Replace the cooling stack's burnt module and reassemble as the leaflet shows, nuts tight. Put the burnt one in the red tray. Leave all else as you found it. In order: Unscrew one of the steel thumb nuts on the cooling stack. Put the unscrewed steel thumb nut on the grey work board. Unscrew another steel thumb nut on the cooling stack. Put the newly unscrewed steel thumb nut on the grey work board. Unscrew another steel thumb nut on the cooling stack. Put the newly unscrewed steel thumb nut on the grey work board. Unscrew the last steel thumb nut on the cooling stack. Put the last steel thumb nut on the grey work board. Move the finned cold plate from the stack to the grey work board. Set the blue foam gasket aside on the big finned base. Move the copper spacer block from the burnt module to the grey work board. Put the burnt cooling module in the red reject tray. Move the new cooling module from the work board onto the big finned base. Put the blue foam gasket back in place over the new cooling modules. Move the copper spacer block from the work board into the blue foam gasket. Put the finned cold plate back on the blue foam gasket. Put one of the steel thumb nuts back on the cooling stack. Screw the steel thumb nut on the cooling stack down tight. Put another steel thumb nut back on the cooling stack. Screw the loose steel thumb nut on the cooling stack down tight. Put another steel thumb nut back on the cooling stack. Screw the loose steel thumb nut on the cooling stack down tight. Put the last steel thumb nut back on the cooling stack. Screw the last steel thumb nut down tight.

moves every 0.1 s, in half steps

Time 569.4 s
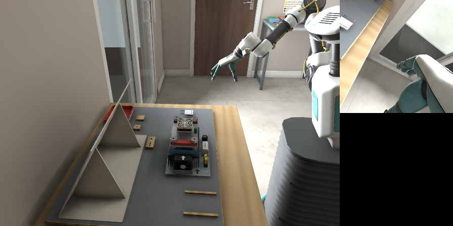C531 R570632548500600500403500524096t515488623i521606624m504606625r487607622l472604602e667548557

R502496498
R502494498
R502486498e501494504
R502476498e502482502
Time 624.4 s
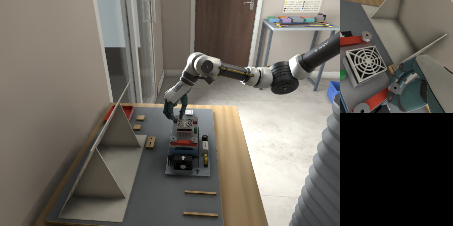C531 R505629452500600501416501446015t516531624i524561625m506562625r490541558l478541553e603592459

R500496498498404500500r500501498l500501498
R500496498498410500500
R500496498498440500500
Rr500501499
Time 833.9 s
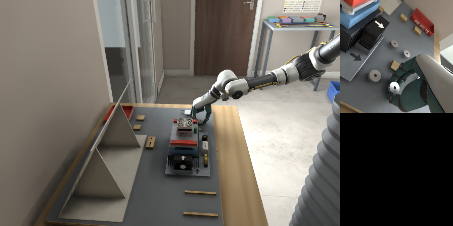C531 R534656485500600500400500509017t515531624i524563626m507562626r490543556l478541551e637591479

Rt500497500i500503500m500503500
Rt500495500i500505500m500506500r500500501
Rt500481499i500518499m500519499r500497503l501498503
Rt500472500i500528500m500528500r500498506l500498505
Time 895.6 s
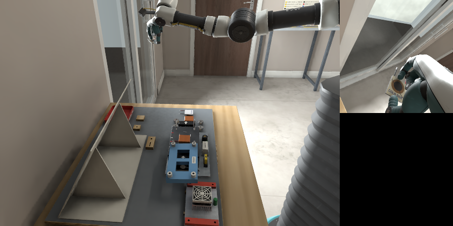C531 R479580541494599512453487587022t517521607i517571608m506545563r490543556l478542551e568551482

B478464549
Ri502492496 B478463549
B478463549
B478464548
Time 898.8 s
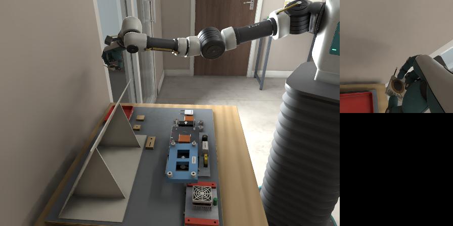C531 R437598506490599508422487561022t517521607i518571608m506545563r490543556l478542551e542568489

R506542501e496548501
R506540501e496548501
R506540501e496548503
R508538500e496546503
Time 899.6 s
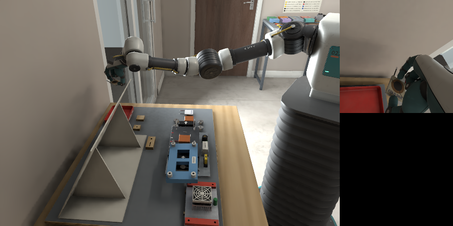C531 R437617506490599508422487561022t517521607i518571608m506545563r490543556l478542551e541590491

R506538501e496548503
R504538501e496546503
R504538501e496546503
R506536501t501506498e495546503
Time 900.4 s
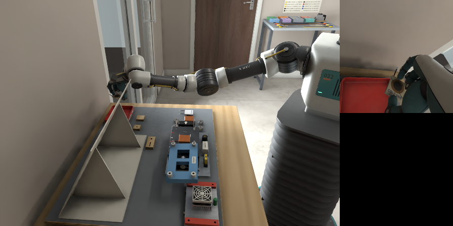C531 R437635506490599509422487561022t518521607i518571607m506545563r490543556l478542551e540612494

R504536501e495546505
R504534501e495548507
R506532501e494548509
R506526501e494546509
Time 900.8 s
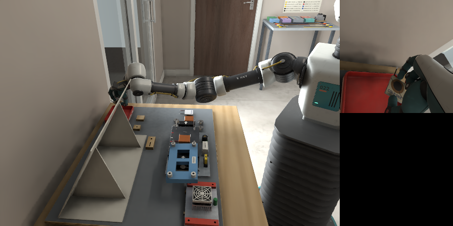C531 R437642506490599509422487561022t518521607i518571607m506545563r490543556l478542551e539622497

R504516501e495532505
R504506501e496516503
R504496501
hold
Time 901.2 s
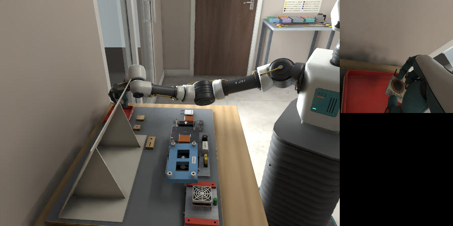C531 R437644506490599508422487561022t518521607i518571607m506545563r490543556l478542551e538627498

hold
hold
hold
R505512503498500502500
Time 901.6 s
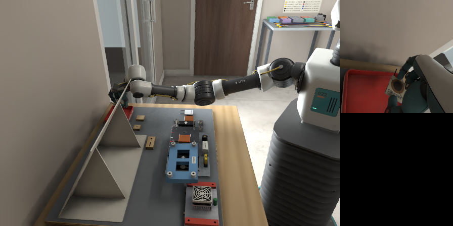C531 R437645506490599508422487561022t518521607i518571607m506545563r490543556l478542551e538627498

R507528505
R507540505
R505544503
R504536501
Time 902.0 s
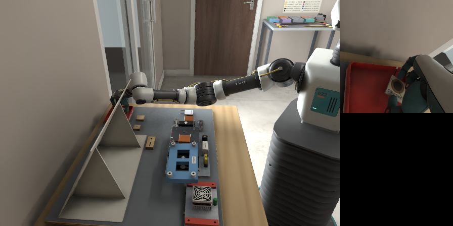C531 R438654507489599508422487561022t518521607i518571607m506545563r490543556l478542551e540630501

R504524501
R504510499
hold
R506498501
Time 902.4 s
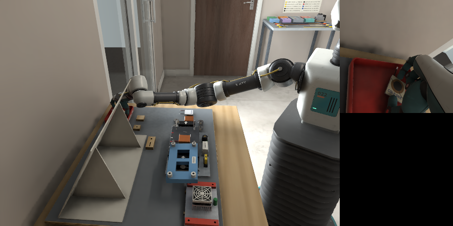C531 R437656507489599508422487561022t518521607i518571607m506545563r490543556l478542551e541631501

hold
hold
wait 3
R506494501
hold
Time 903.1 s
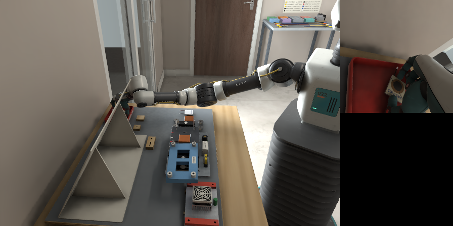C531 R438656507489599508422487561022t518521607i518571607m506545563r490543556l478542551e541631502

hold
hold
R504500501
R504504501
R504506501500502500500t499506498i500493498
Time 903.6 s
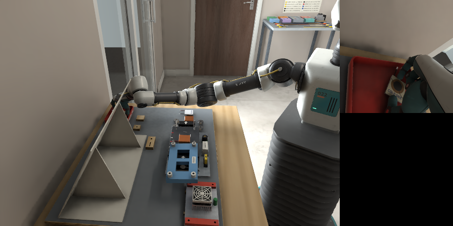C531 R438657507489599508422487561022t518521607i518571607m506545563r490543556l478542551e541631502

R504506501
R504506499
R504506499
R504494501
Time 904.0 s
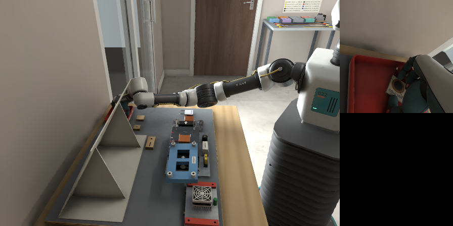C531 R438659507489599508422487561022t517521606i517572608m506545563r490543556l478542551e541632501

R504492501
hold
hold
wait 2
Rt500504499i501494498
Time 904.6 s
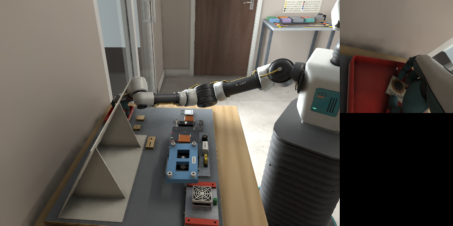C531 R438658507490599508422487561022t517521607i517571608m506545563r490543556l478542551e541632501

Rt500501500i500498500
Rt500499500i500501500
Rt499496500i499504500
Rt499495500i499505500
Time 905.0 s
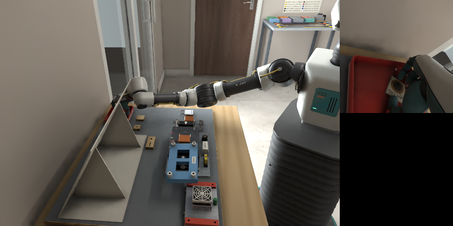C531 R438658507490599508422487561023t517520607i516572608m506545563r490543556l478542551e541632501

Rt500497500m500499504r500499502l500499501
Rt500499500
hold
Rr500500502l500500501
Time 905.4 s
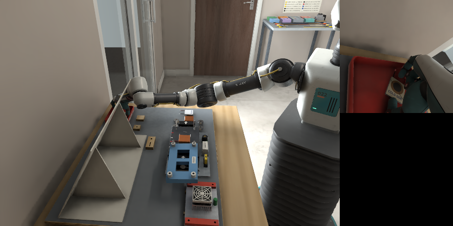C531 R438658507490599508422487561028t516517607i516576608m506544566r490542558l478541552e541632501

Rl501500501
Rr500499501l501500501
Rl501500501
R504492501
R504482501
R504468501m500500501r500500501l500499501
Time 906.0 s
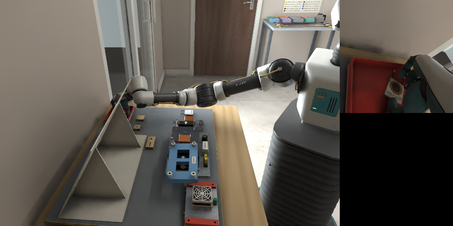C531 R438657507490599508422487561028t516517607i516576608m506544567r490541559l479541553e541631501

R506452501i500500499m500500504r500499504l500500502
R506442501m500500506r500499504l500500503
R504440499r500499505l500500503
R504450501m500500504r500500502
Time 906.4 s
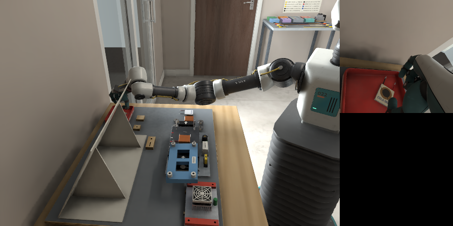C531 R438646507489599508422487561027t516517607i516576607m506544572r490540564l478540557e539628500

R504470501r500500502l500500502
R504488501
Rr500500501l500500501
Rr500500501
R506494499
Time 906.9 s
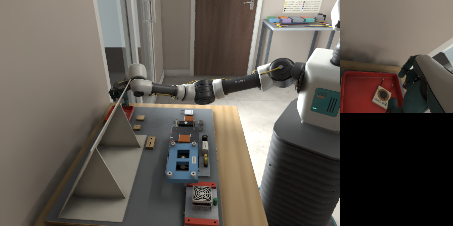C531 R438644507490599508422487561027t516517607i516576607m506543574r490540566l478540558e538626499

R506488501500500502500
R504478501l501499501e501484494
R505468503e502468487
R504458501e503454485
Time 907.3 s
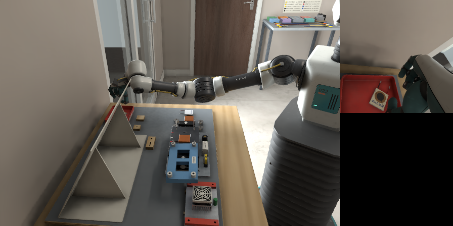C531 R438639507489599508422486562027t516517607i516576607m506543574r490540566l479539559e539623499

R506456501e503450483
R504448499e502444481
R504442499e500442482
R504444499e501442484
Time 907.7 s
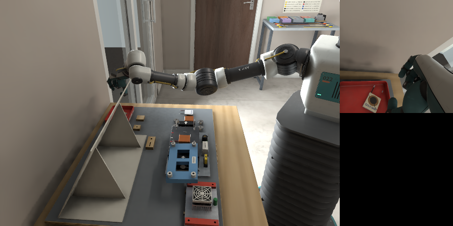C531 R438630507489599508422486561027t516517607i516576607m506543574r490540566l479539559e539612496

R506450501e502446487
R504454501e502448489
R504458499e502448489
R504456499e502446489
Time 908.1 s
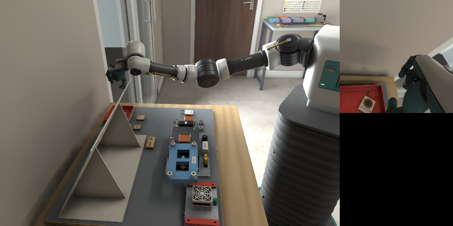C531 R438619507489599508422486561027t516517607i516576607m506543574r490540566l479539559e540601494

R504454501e502446491
R506458501e502448491
R506456499e502446491
R504452499e502442491
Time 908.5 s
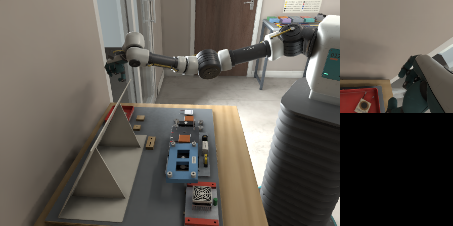C531 R438611507489599508422486561027t516517607i516576607m506543574r490540566l479539559e541591492

R504450501e500440492
R506454501e501444494
R506454499e501444494
R506454499e501442494
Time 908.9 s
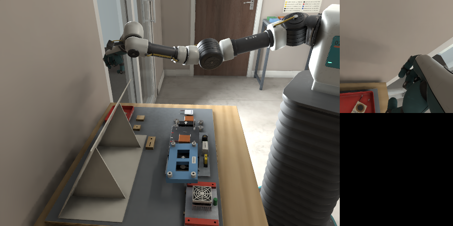C531 R438601507489599508422486561027t516517607i516576607m506543574r490540566l479539559e541579491

R504452501e501440494
R504452501e501440494
R506452501e501442494
R506454499e501444496
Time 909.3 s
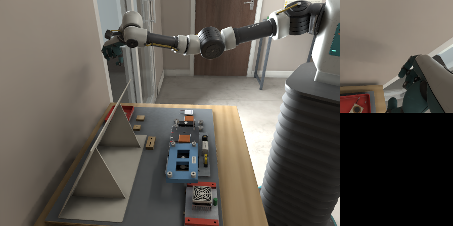C531 R438592507489599508422486561027t516517607i516576607m506543574r490540566l479539559e541568490

R506452499e499444496
R506452499e499444496
R506454501e499444496
R506458501e500448498
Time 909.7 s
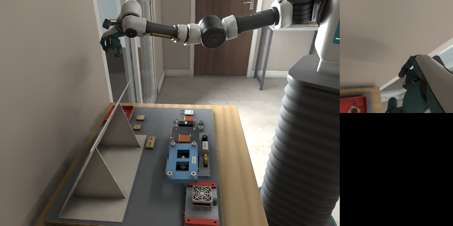C531 R437583507489599508422486561027t516517607i516576607m506543574r490540566l479539559e542557489

R506466501e500454498
R506476501e500466498
R506484501
hold
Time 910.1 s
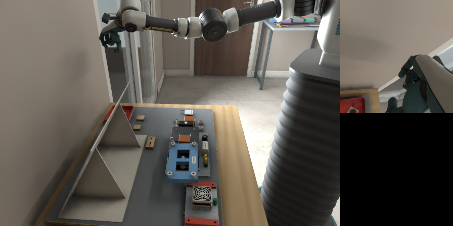C531 R437579507489599508422486561027t516517607i516576607m506543574r490540566l479539559e542551489

hold
R509498496492504500500
R514502489483508497500
R519506484476512495500
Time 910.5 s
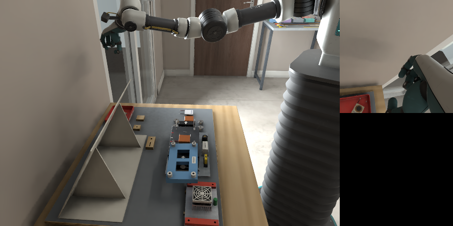C531 R438580506490599503424491564027t516517607i516576607m506543574r490540566l479539559e542551490

R520508480470516494500
R522510475466518493500
R523510471466518493500
R524508469467518490500
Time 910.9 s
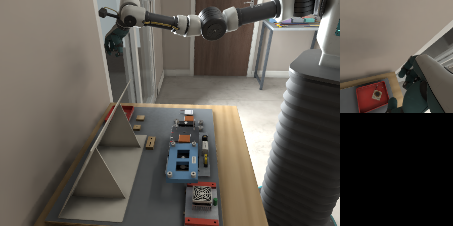C531 R442584499495598478433513574027t516517607i516576607m506543574r490540566l479539559e542550490

R524506469467518488500
R524502467467518488500
R525502464467518488500
R527500464469516488500
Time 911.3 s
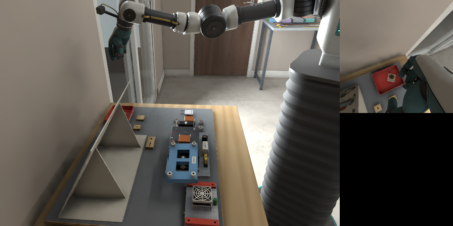C531 R445585490498590456446536576027t516517607i516576607m506543574r490540566l479539559e541548489

R527498464469516486500
R528496466470516484500
R527492464470514484500
R529492462470514484500
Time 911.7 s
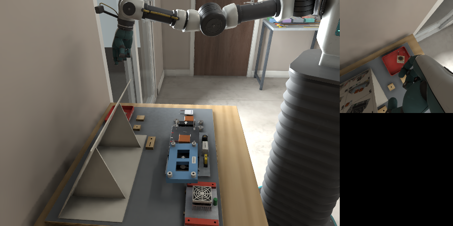C531 R449585483502580440457555572027t516517607i516576607m506543574r490540566l479539559e541546489

R529488462472514483500
R529488464474512481500
R531484463474510481500
R530484465476510482500
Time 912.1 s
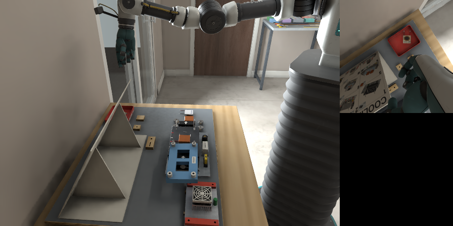C531 R454582473506565424474575561027t516517607i516576607m506543574r490540566l479539559e540544489

R529484472478508484500
R524484479483506487500
R520488486488504492500
R515492491
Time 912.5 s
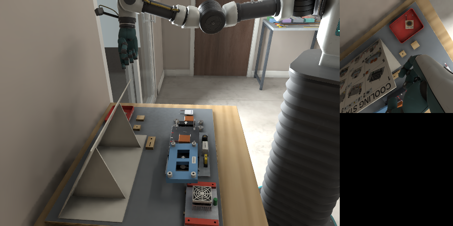C531 R457580469507556417483582554027t516517607i516576607m506543574r490540566l479539559e540544490

R512494498498500498500
hold
hold
hold
hold
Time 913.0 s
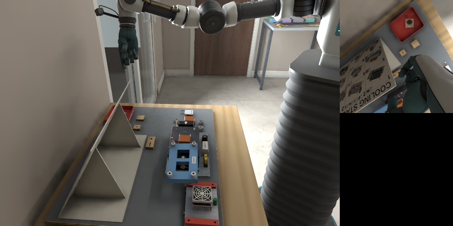C531 R457580469508555417483583553027t516517607i516576607m506543574r490540566l479539559e540544491

R508496500 B501502497
B505508489
B511517478
B518527465
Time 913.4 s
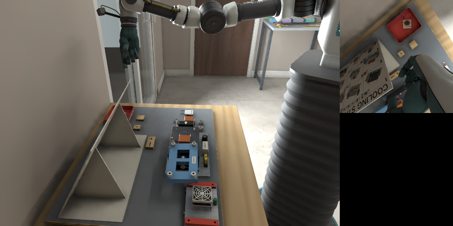C531 R458580473505555416485583554027t516517607i516576607m506543574r490540566l479539559e543544491

B523535454
B528541445
B533547437
R508500500 B537552430
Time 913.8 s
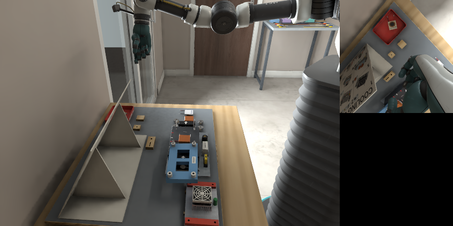C531 R468580483492555417493583556027t516517607i516576607m506543574r490540566l479539559e553544489

B538554426
B540556423
B540556424
R504498497 B539555426
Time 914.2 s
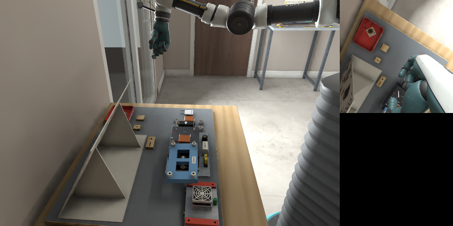C531 R484580497473555421506583556027t516517607i516576607m506543574r490540566l479539559e568545484

B536551430
B533546437
B529542443
B523534454
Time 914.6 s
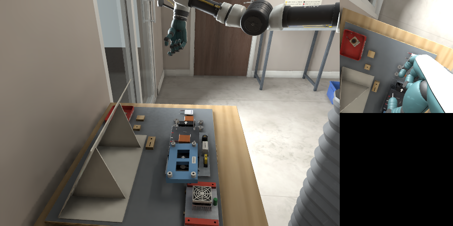C531 R499580505459555427516583554027t516517607i516576607m506543574r490540566l479539559e579544477

B518527463
B512518475
B506509488
hold
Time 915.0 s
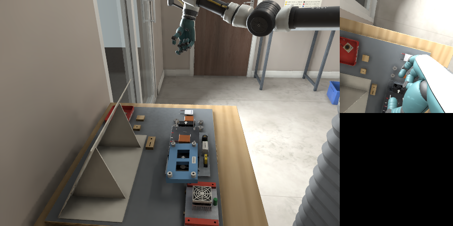C531 R505580509453555431521583552027t516517607i516576607m506543574r490540566l479539559e584544474

hold
hold
hold
hold
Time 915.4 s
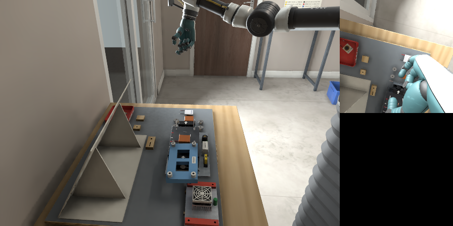C531 R505580510453555431521583552027t516517607i516576607m506543574r490540566l479539559e584544474

hold
hold
hold
hold
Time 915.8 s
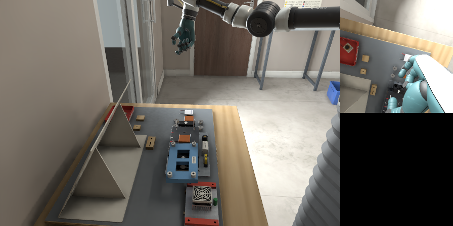C531 R505580509453555431521583552027t516517607i516576607m506543574r490540566l479539559e583544474

R509502496504494501500t500498500i500502500
R511508494509486504500
R515516493513476505500
R517520494518472507500
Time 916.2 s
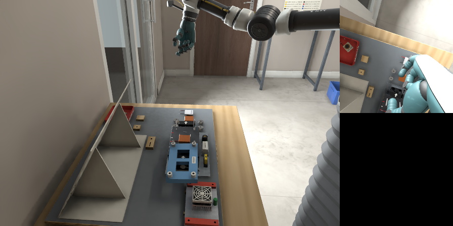C531 R506583509459558430514580558030t517516607i516578607m506543574r490540566l479539559e585548475

R517522494520470508500
R518522496520468508500
R518522496518468509500
R517522494518468511500
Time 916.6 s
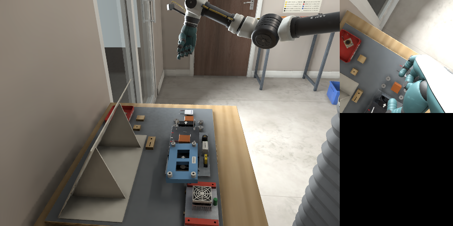C531 R509588509471566431495571570030t517515607i516578607m506543574r490540566l479539559e591556478

R517522494520468510500
R517522494520468508500
R515522495520468508500
R516524497520468508500
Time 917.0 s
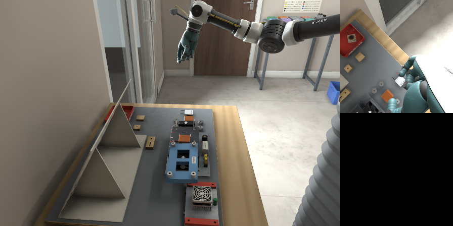C531 R513594508483575436473559576030t516515607i516578607m506543574r490540566l479539559e599562482

R515524495518468509500
R515522495518466509500
R515522495518468511500
R517524494520468510500
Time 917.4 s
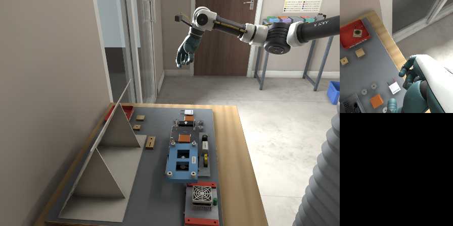C531 R515599508492581442454548574030t516515607i516578607m506543574r490540566l479539559e607565487

R517524494520468508500
R515524495518468509500
R515524495518468509500
R515524495520468510500
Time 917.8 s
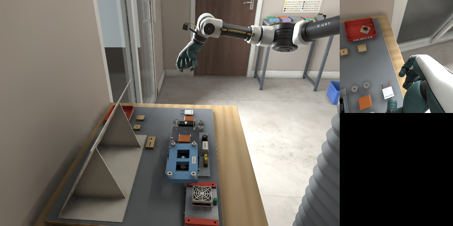C531 R519606508499589455432533566030t516515607i516578607m506543574r490540566l479539559e615565491

R515526493520468510500
R515528493520468508500
R515530493518468509500
R515528493518468509500
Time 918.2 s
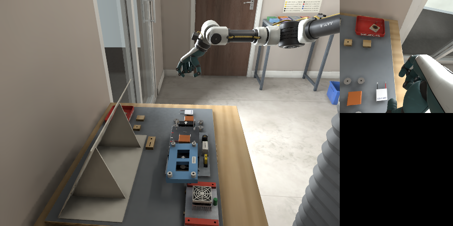C531 R521612507502594467418521554030t516515607i516578607m506543574r490540566l479539559e621563495

R515534491520468508500
R513536491520468508500
R510542490520468508500
R510548490520468508500
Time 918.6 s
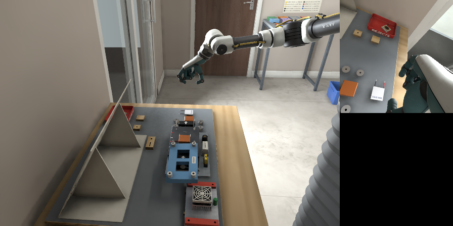C531 R523620507503598481407510535030t516515607i516578607m506543574r490540566l479539559e626564496

R505558487520470508500
R499570484520474506500
R494584483517478505500
R494590483513484504500
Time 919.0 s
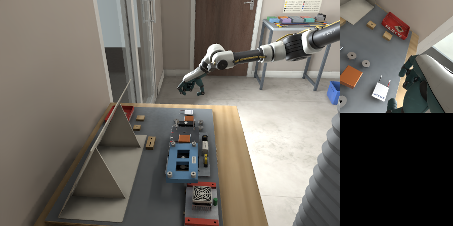C531 R524637505500600497401501514030t516515607i516578607m506543574r490540566l479539559e626577488

R498574488509490502500
R499552494
R502526498
R502506498
